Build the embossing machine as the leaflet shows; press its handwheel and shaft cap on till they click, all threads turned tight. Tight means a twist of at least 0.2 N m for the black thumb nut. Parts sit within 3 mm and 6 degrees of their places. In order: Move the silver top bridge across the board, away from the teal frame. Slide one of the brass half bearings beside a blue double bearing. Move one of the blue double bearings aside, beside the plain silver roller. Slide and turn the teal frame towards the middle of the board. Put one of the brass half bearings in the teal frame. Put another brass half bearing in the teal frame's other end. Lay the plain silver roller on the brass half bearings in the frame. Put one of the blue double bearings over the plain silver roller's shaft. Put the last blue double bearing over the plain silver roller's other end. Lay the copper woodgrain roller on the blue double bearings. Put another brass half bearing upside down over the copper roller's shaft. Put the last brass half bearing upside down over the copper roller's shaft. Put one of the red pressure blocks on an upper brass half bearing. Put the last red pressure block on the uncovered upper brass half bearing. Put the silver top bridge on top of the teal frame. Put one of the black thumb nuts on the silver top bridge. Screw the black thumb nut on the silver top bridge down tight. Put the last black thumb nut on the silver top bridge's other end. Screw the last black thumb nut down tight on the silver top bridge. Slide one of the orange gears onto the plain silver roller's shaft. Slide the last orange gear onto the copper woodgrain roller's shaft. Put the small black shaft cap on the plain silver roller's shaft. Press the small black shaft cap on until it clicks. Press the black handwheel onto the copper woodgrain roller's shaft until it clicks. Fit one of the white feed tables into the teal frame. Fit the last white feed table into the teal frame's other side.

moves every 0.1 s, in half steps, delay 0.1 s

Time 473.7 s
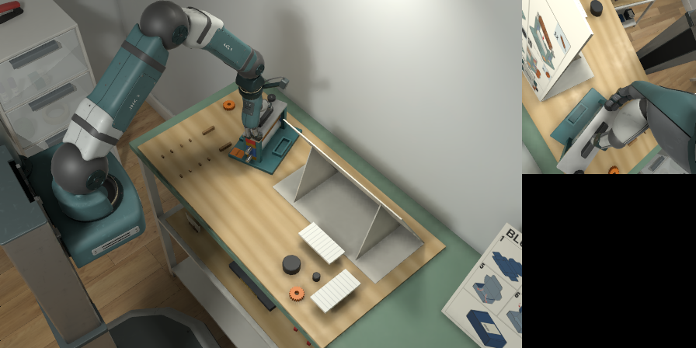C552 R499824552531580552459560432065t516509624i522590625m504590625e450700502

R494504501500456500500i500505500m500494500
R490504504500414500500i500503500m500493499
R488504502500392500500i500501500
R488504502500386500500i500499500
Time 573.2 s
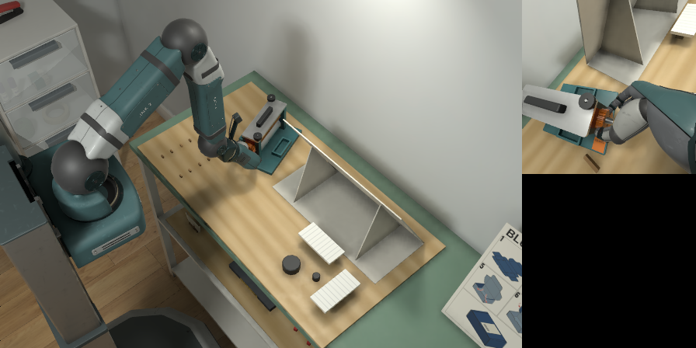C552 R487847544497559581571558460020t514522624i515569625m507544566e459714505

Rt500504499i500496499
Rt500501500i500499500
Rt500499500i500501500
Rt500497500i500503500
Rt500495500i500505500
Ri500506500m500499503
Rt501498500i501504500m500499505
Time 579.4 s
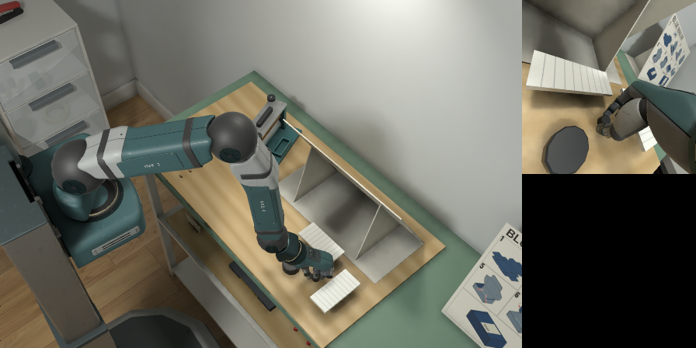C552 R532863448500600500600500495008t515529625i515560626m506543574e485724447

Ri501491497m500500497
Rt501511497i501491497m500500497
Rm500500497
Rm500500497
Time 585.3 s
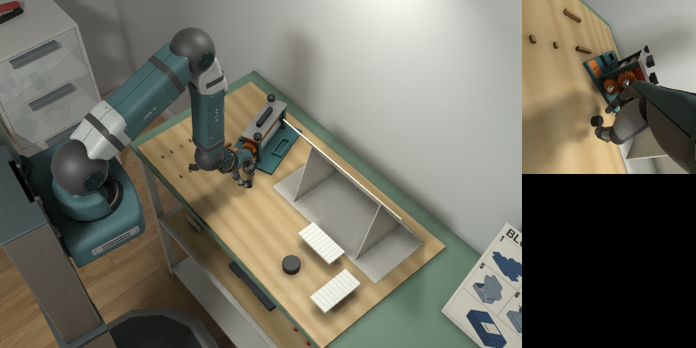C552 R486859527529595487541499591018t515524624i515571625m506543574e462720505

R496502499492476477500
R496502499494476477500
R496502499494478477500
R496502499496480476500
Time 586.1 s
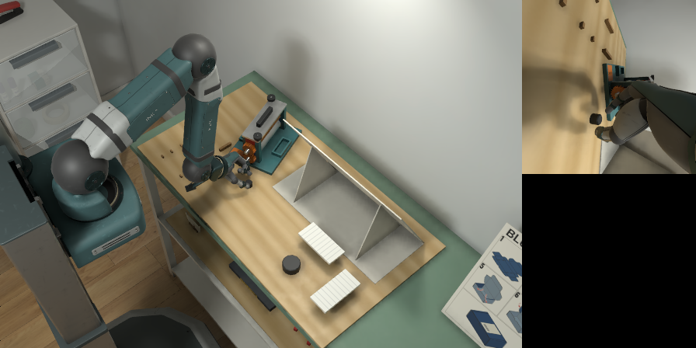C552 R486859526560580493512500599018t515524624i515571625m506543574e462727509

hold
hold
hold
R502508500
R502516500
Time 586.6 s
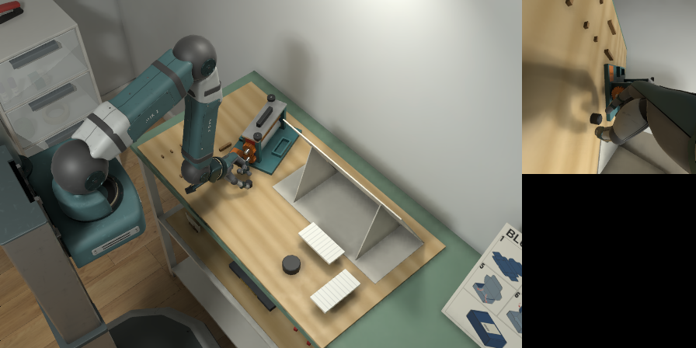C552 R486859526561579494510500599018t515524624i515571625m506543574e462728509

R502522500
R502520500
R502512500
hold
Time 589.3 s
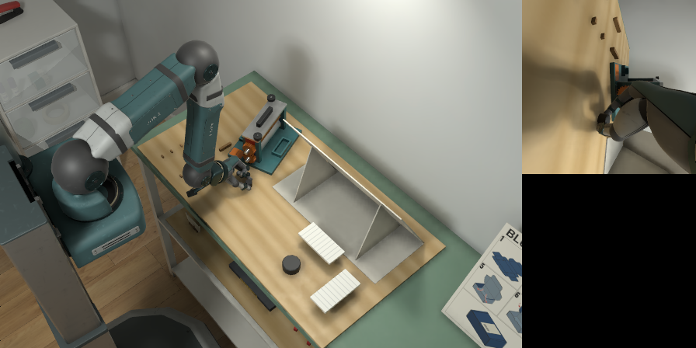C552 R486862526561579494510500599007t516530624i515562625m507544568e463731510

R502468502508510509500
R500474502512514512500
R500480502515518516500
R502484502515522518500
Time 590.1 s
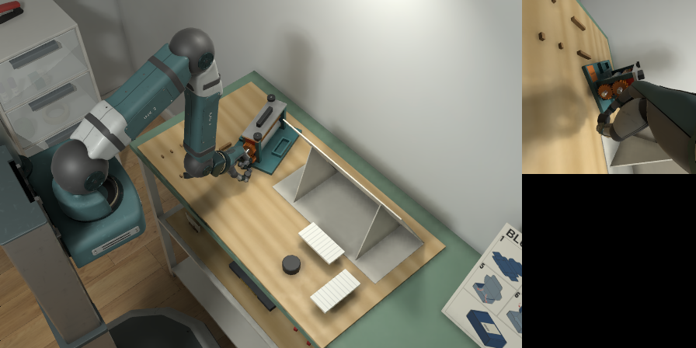C552 R486854527543590496534487593007t516530624i515562625m507544568e462720506

R503488504517524519500
R500488502517526519500
R500490502517526519500
R500490502517526519500
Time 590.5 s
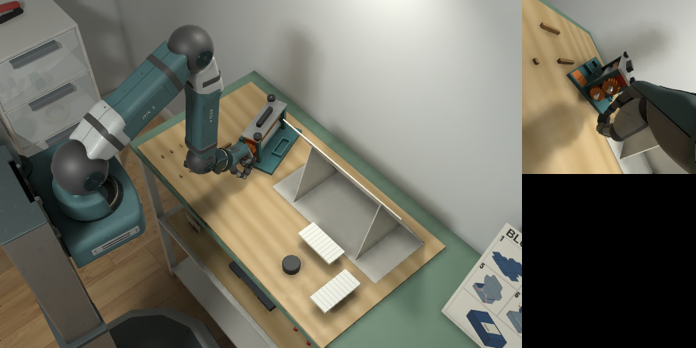C552 R486851528530596502553482583007t516530624i515562625m507544568e462717505

R500490502517526519500
R502494500517526519500
R502496500517526519500
R502498500517524517500
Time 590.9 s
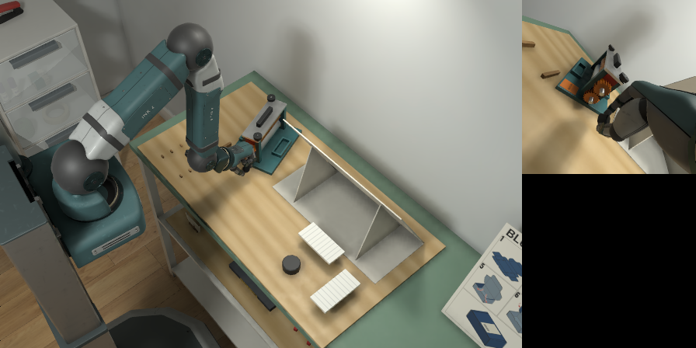C552 R485850529517598510570481569007t516530624i515562625m507544568e462715503

R500498500517524517500
R500500500517526519500
R500500502517526519500
R500500502517526517500
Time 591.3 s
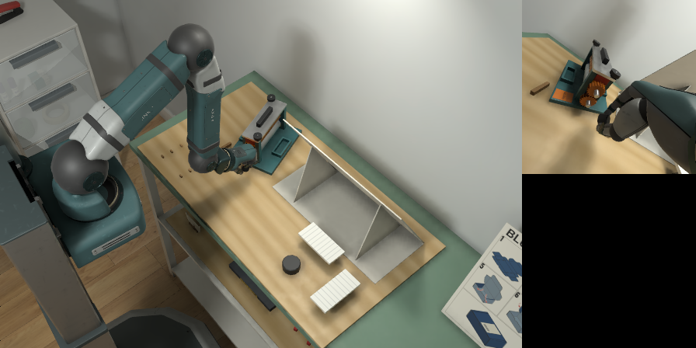C552 R485849529506598521584484553007t516530624i515562625m507544568e462715502

R500502500517526517500
R500502500517526517500
R500502500517526517500
R498502500517526519500
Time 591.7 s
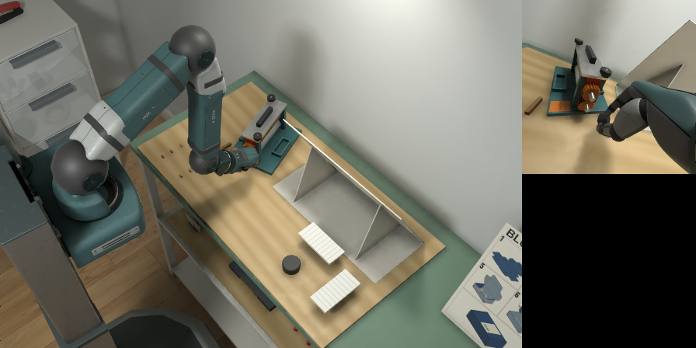C552 R485850530498594533593490534007t516530624i515562625m507544568e463716502

R498502500517526519500
R498500500517526517500
R500502500517526517500t499504499
R500502498517526517500
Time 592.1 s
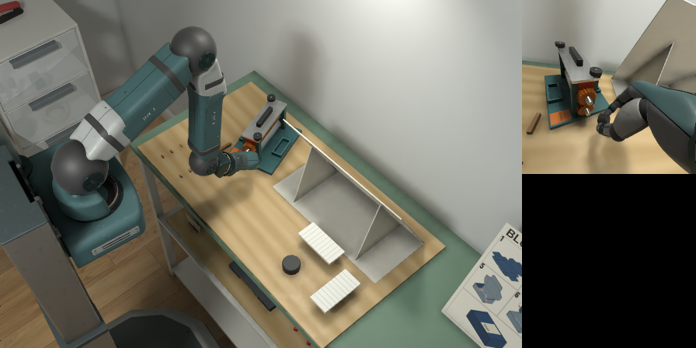C552 R484850531493588546599500515007t516530624i515562625m507544568e464717502

R498502500517526517500
R498504500517526517500
R498506500517526517500
R498510500517526517500
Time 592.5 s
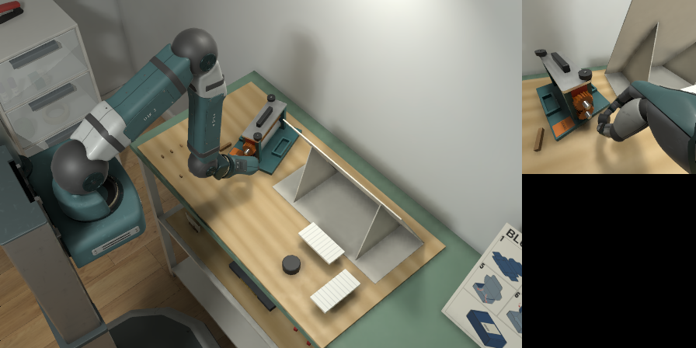C552 R484850531492581559599512497007t514531624i515562625m507544568e464718503

R496512501517526519500
R496512501517526519500
R496512501517526517500
R496512501517526517500
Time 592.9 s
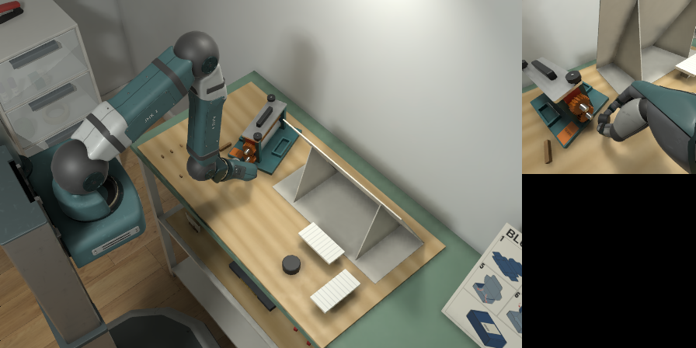C552 R483852532493571570594527481007t514531624i515562625m507544568e464721504

R496512503517526519500
R496512503517526519500
R496512501517526517500
R498512500517524517500
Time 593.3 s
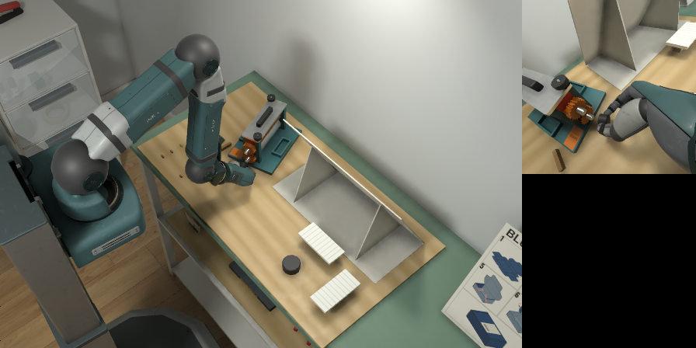C552 R482854533499561580585543469007t514531624i515562625m507544568e464725506

R498510502515522516500t501504499
R499510506512518514500
R501506508510514511500
R504504510505508507500
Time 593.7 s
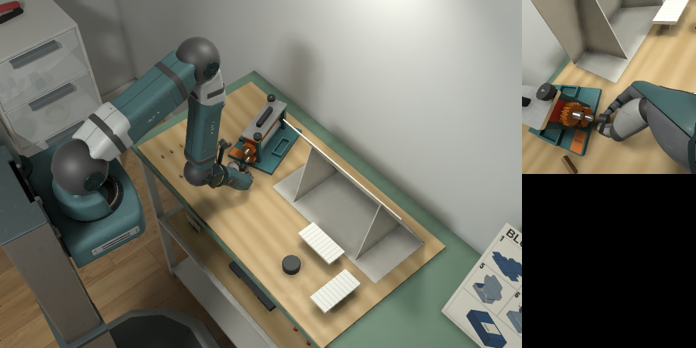C552 R482856534506552585573556461007t515531624i515562625m507544568e464728507

R503502508503504504500
R503500506
hold
hold
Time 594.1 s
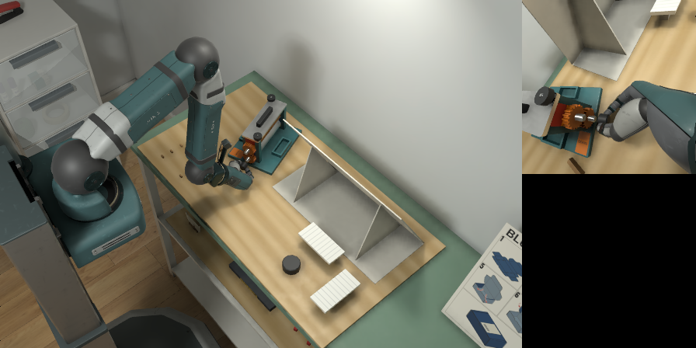C552 R483857536507549587570560460007t515531624i515562625m507544568e464728508

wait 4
R501502506502502502500
R502502512
R504502512502502502500
R503500508
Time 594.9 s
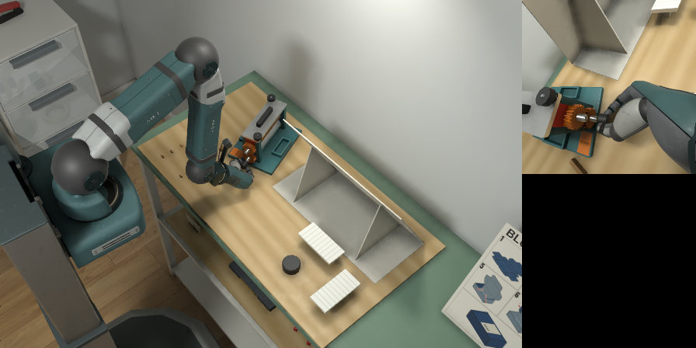C552 R483857537508548587569560460007t515531624i515562625m507544568e463728508

hold
R500500502
hold
R500502502
R503500504
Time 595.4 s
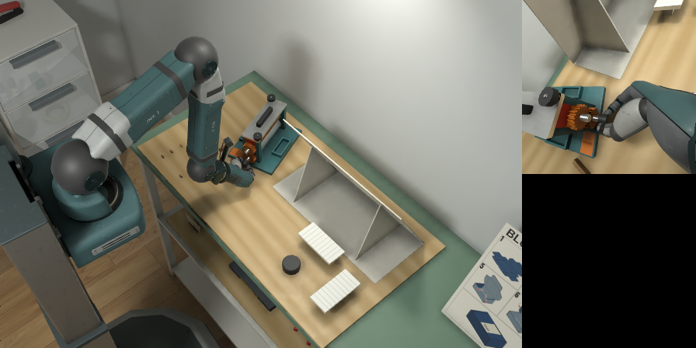C552 R484857538508548587569561460007t515531624i515562625m507544568e463728509

R503500504
R503498504
R503500504
R503500504500500500500
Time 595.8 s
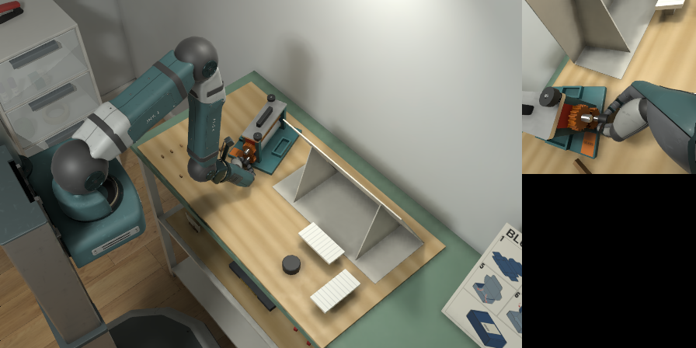C552 R484857539508548587569561461007t515531624i515562625m507544568e463728509

hold
hold
hold
hold
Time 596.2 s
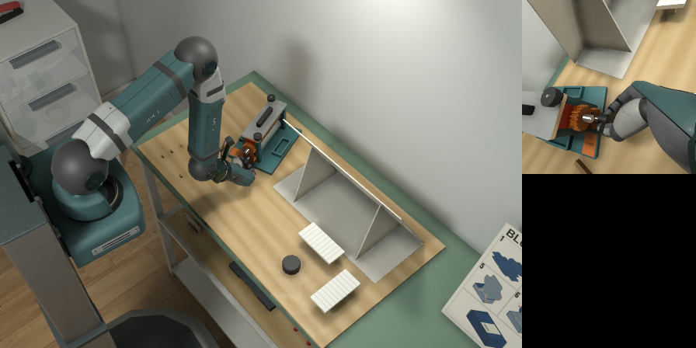C552 R484857539508548588569561461007t515531624i515562625m507544568e463728509

hold
hold
R502500502t502505499i501495499m500500499
R503500508498500502500t502506499m500501498
R506500511m500501497
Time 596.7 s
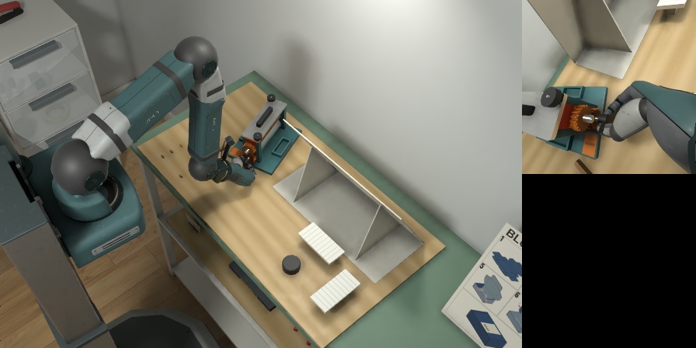C552 R485857540508548587568561461007t515531624i516561625m507544567e463728509

R506500511498500502500
R506500509
R506500509t501507498i501494498m500500499
R508500511t501509498i501492498m500500499
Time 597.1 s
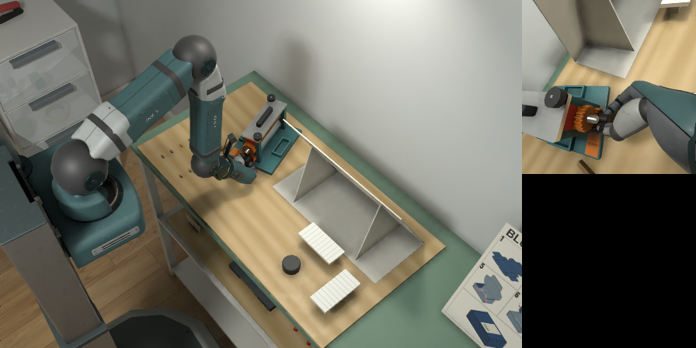C552 R485857541507549587567562460007t515531624i516561625m507545565e462727509

R508500511t502510497i501491497m500500499
Rt502512497i501490497m500500499
Rt503513496i502488496
Rt503515495i502487496
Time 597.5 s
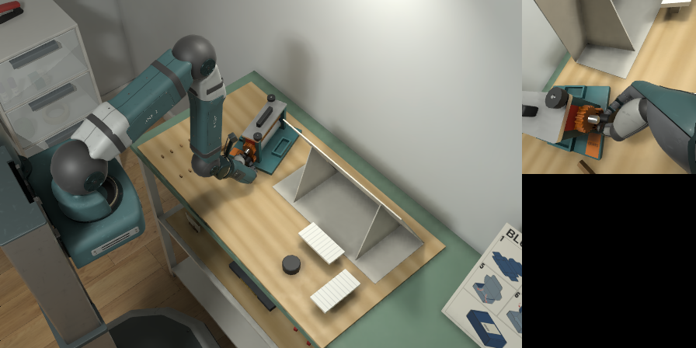C552 R485857541507549587567562460006t514531624i516561625m507545563e462727509

hold
hold
R505500507
R503500504
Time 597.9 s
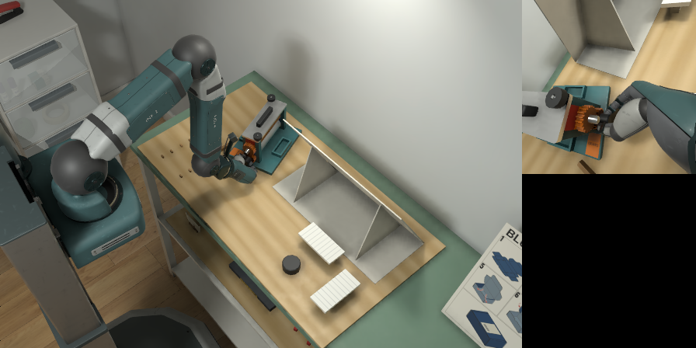C552 R485857541507549587567562460006t515532623i516561625m507545563e462727509

R500500498
R497502492
hold
Rt502510498i501492498
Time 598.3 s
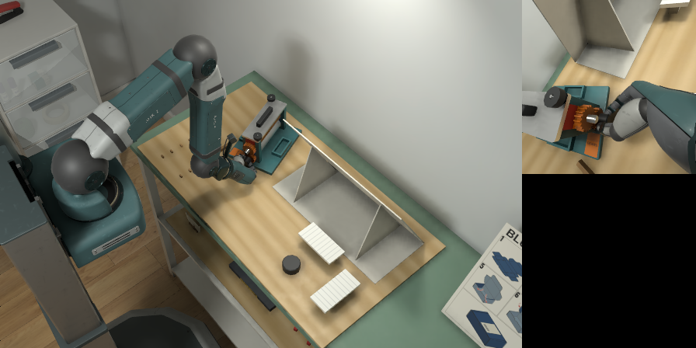C552 R485857541507549587568562460006t516532623i516561625m507545563e463727509

R500500498t502511497i502490497
Rt502513496i502489496
Rt501515495i502487496
Rt501509497i501494498
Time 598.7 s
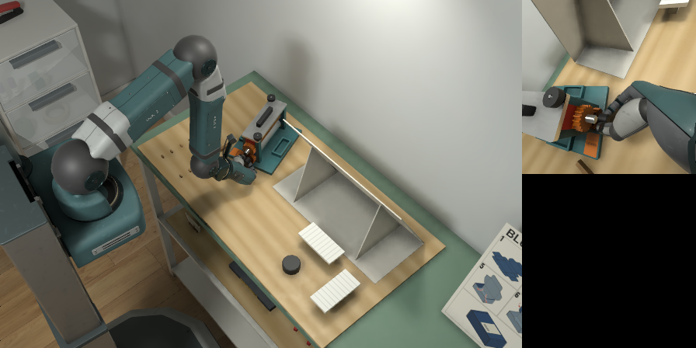C552 R485857541507549587568562460006t516531624i516560625m507545563e463728509

R500500502t500506498i500496499
R503500506
hold
hold
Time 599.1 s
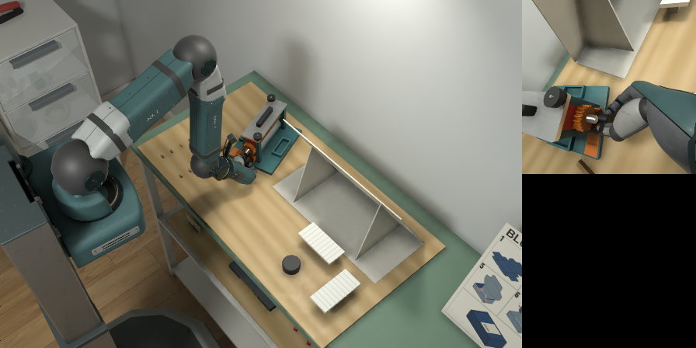C552 R485857541507549587568562460007t516531623i515561625m507545563e463728509

Rt501506499
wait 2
Rt501505499i501496499
Rt500502500i500498500
Rt500499500i500501500
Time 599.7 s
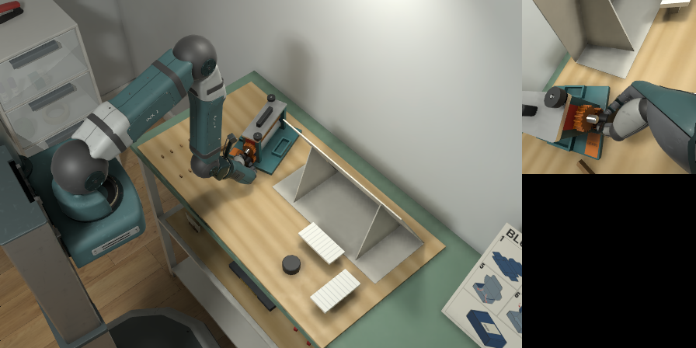C552 R485857541507549587568562460007t516531624i516561625m507545563e462727509

Rt500497500i500503500
Rt500496500i500504500
hold
Ri500504500m500499503
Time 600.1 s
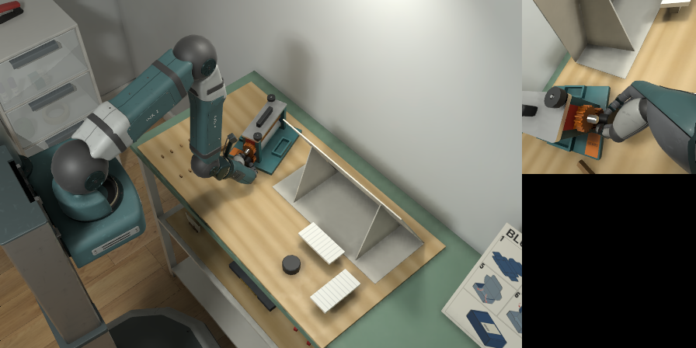C552 R485857541507549587568562460012t516527624i515565626m507545563e462727509

Rm500500506
Rt500499500m500500506
Rm499500506
Rm499500502
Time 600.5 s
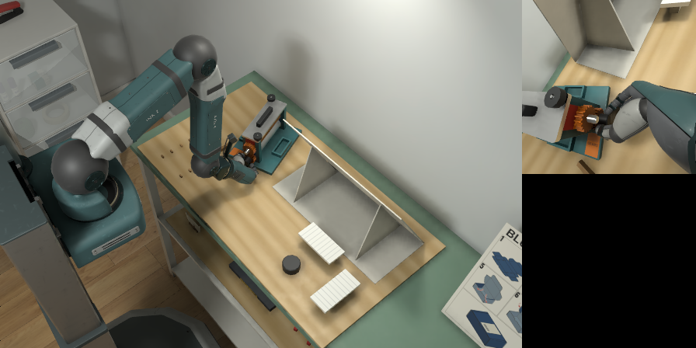C552 R485857541507549587568562460015t516526624i515568625m507544569e462728509

Rm500500502
Rm500500502
hold
Rm500500502
Rt500504500i500495500m500500502
hold
Ri500495500
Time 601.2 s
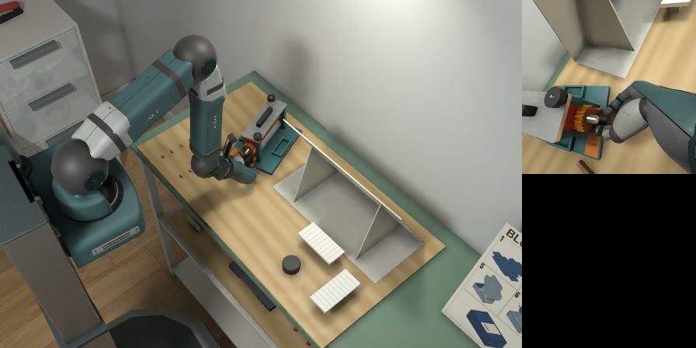C552 R485857541507549587568562460014t516527624i516568626m506544573e462727509

Rt499503500i500495500
Rt499503500i500495500
Rt499499500i500494500
Rt501504499i501494498
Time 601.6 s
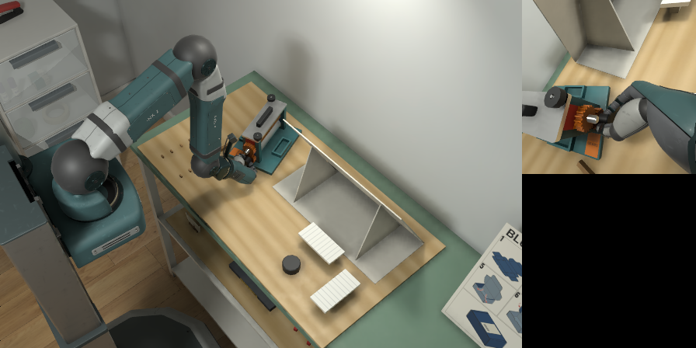C552 R485857541507549587568562460008t515530624i516562626m506544574e462727509

Rt502510497i502490496m500500497
Rt502516495i503485494
Rm500500497
Rt501513496i502486495m500500497
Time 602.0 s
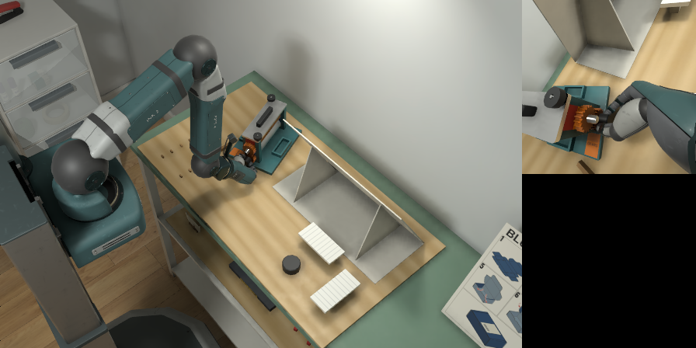C552 R485857541507549587568562460007t515530624i516561626m506544572e463728509

Rt501508498i501491497m500500497
Rt500506499i500492498m500500497
Ri501492498m500500497
Rm500500497
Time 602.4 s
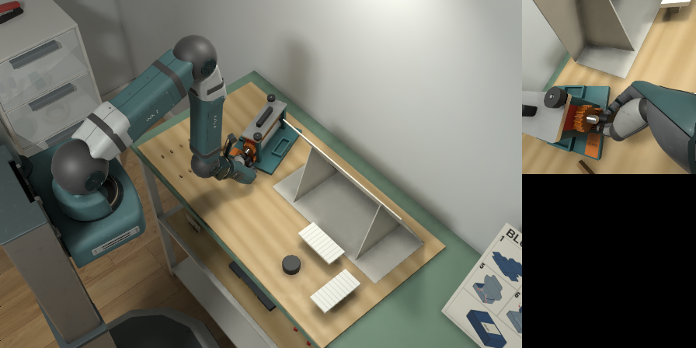C552 R485857541507549587568562460007t515530624i515561626m506544568e463728509

R500500498m500500497
R499500496
R497500496t501507498m500501498
R497500496t501508498i501492497m500501498
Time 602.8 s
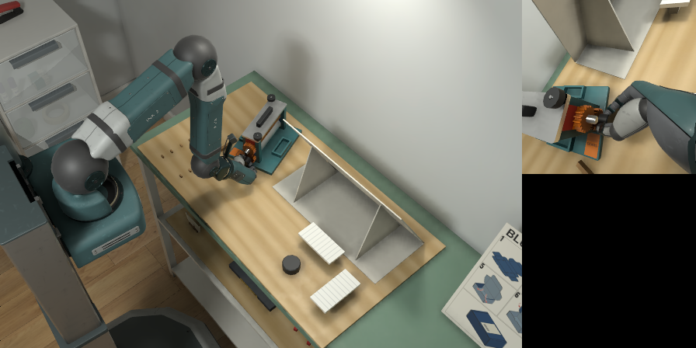C552 R485857541507549587568562460007t515530624i516560626m507544565e463728509

hold
Ri501492497
Rt500509498
Rt501509498i502491498
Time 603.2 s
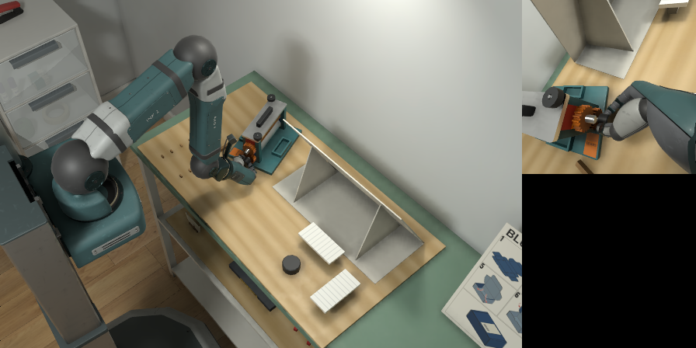C552 R485857540507549587568562460007t515530624i516560625m507545563e463728509

R500498498t501512497i502488497
R497498496t502517495i503483494
R497500492t502518494i503481493
R495500493t502520493i503479492
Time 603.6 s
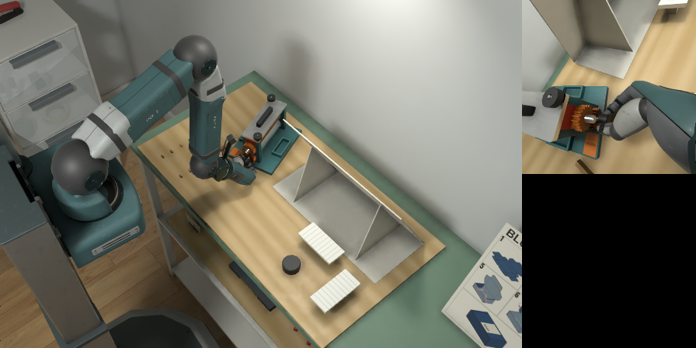C552 R485857540507549587568562460006t515531624i516560626m507545563e463727509

R495500495
R497500496t502521493i503479491
R500500500i504478491
R505500505
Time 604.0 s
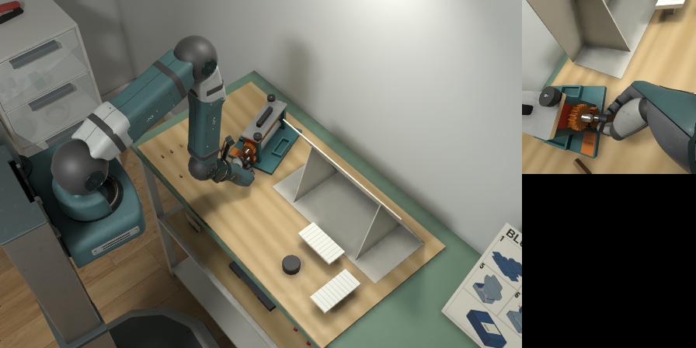C552 R484857539507549587568562460006t515531624i516560626m507545563e463728509

R508500509t502523492i504477491
R506500509
R505500507t503524491i503476490
R506498509i500476489
